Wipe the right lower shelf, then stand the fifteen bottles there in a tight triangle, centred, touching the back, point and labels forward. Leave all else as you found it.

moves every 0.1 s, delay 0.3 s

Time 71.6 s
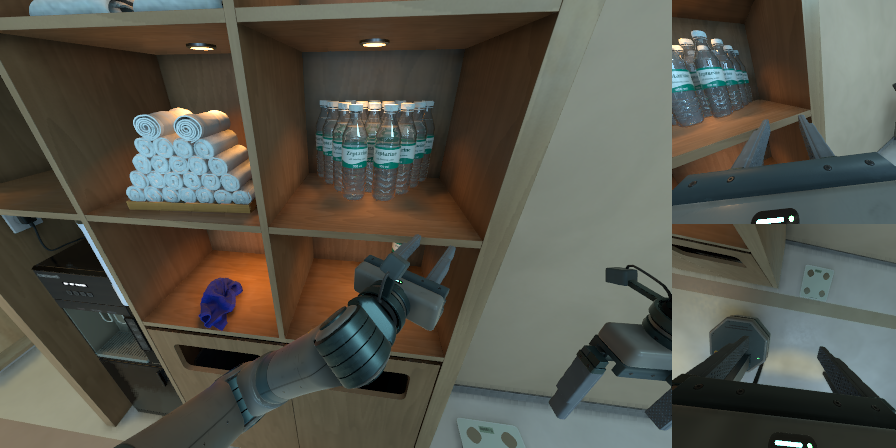C529 R599610298501600500599499489128e652516238 L542559350563500578578500437053e451625319 E506529

L466434517500493500500e509443530
L462439525500491499500e500447526
L460446534501490499500
L458453542500490500500
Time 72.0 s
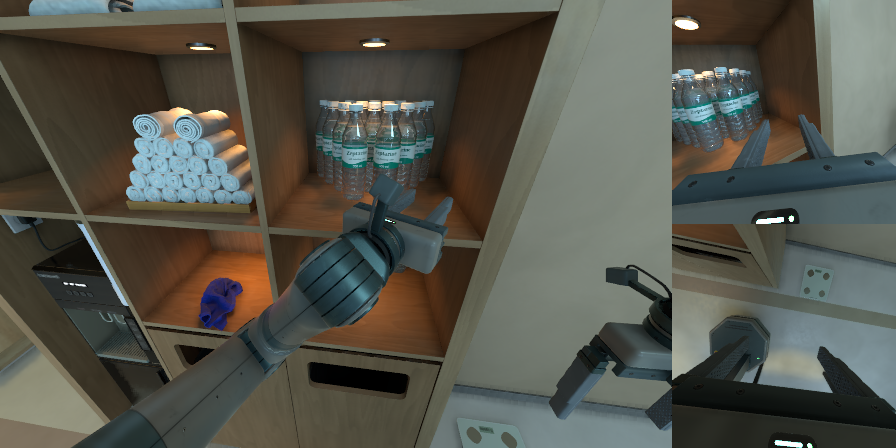C529 R599610298501600500599499489128e652516238 L536540353561501580580500439053e457610328 E506529

L458460549500490500500
L458466555500490500500
L459472558501490499500
L460477559501490499500
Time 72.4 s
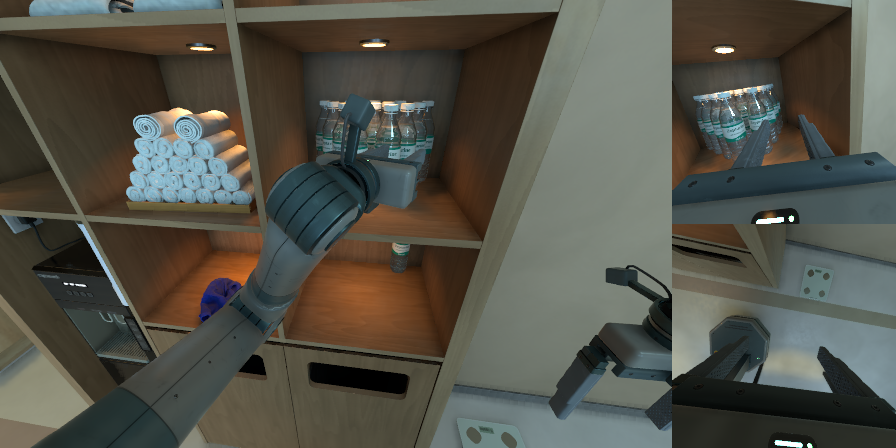C529 R599610298501600500599499489128e652516238 L524523364552501585585500448053e455595336 E506529

L463482556501491500500
L469486549501492500500
L476490538501494500500
L483493526500496499500
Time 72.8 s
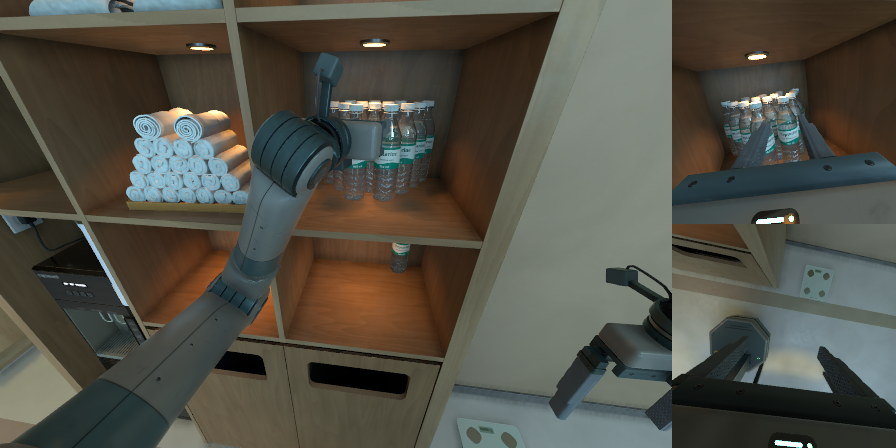C529 R599610298501600500599499489128e653517237 L512515383543501590590500457053e447588339 E506529

L488495516500497499500
L492496509
hold
hold
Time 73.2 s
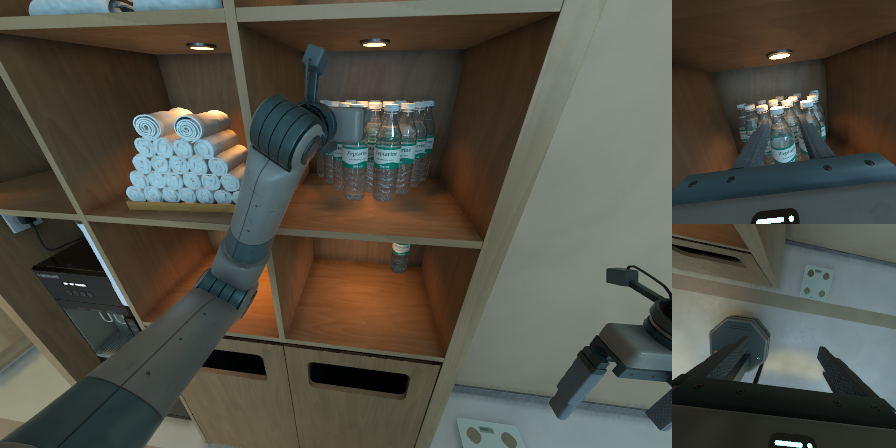C529 R599610298501600500599499489128e653517237 L505511395537500593593500463053e442586340 E506529

hold
hold
L501499504500498500500
L503498511500497500500
L507497522500495500500
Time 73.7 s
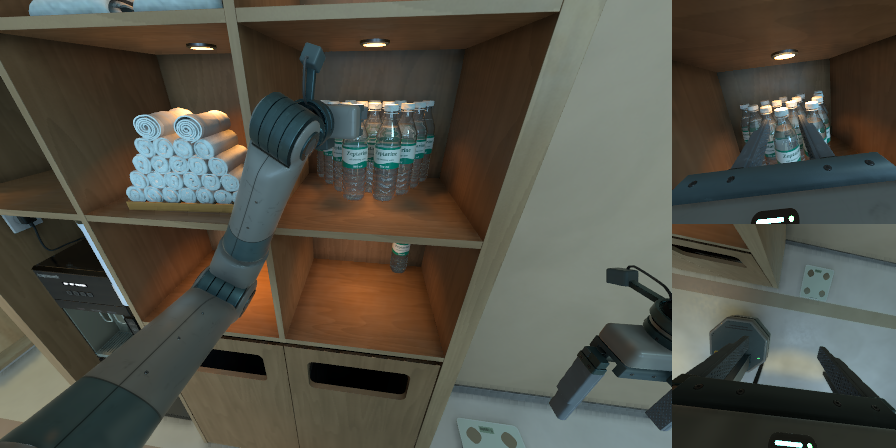C529 R599610298501600500599499489128e653517237 L504511397536500593593500464053e441585340 E506529

L509496531500493500500e510491502
L510496534500494500500
L509497532501495500500
L506498525
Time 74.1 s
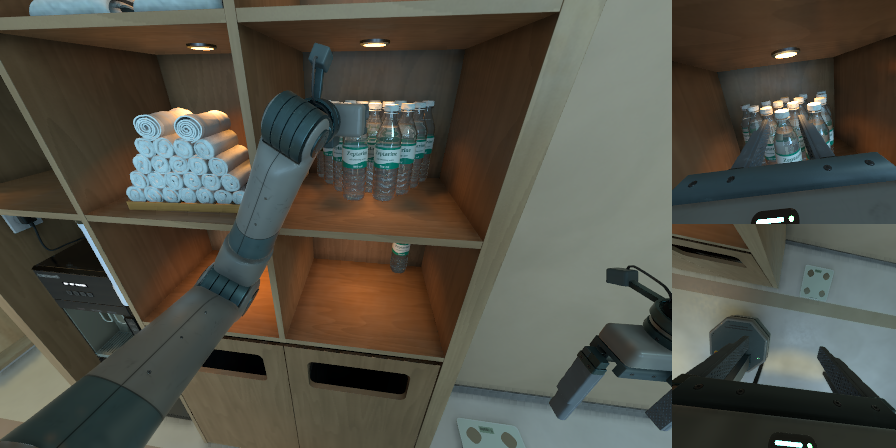C529 R599610298501600500599499489128e653517237 L505511402533501595595500467053e443585341 E506529

L503498519
L502499512500500500500
L501499508
hold
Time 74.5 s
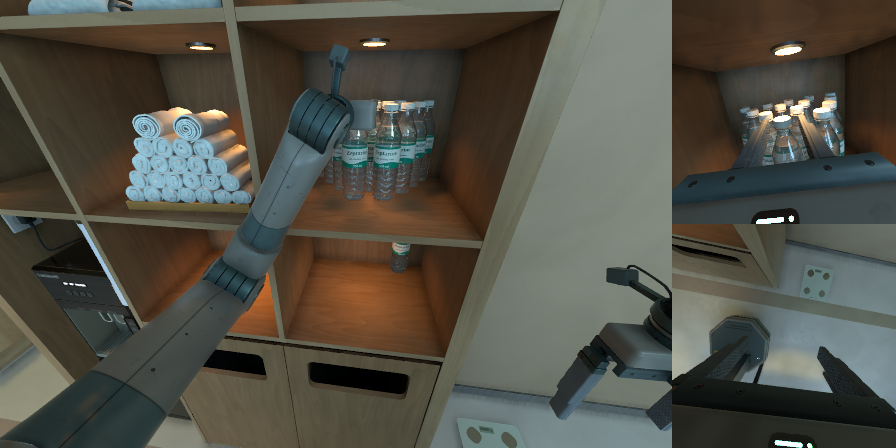C529 R599610298501600500599499489128e652517237 L509510412527500596596500473053e445581341 E506529

hold
hold
L498499499500500500474
hold
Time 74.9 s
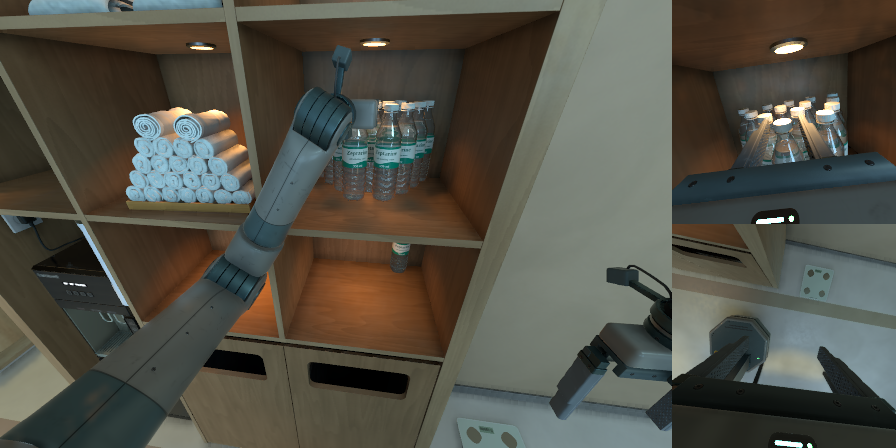C529 R599609298501600500599499489128e652517237 L509510415528500596596500472053e446581341 E506529

hold
hold
L499498498
L499493497500500500494
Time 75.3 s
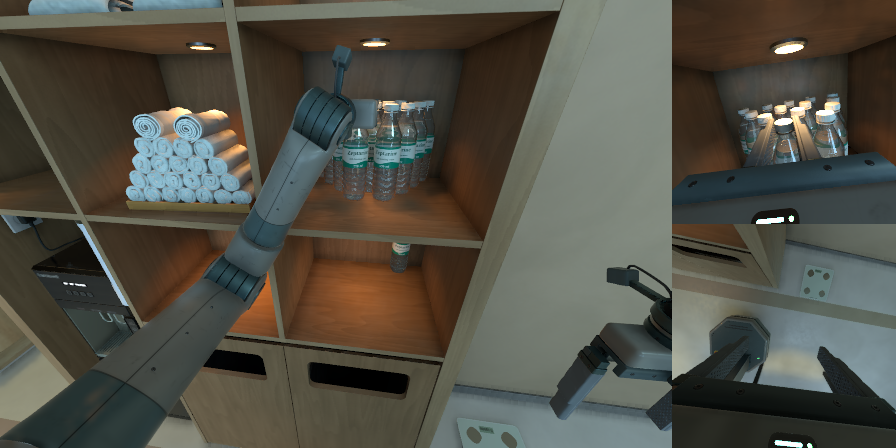C529 R599609298501600500599499489128e653517237 L509510415528500596596500472032e446581341 E506529

L499488494
L498484486501502500500
L498483475501504500500
L497486465501507500500
L497489460501508499500
L498493464501507499500
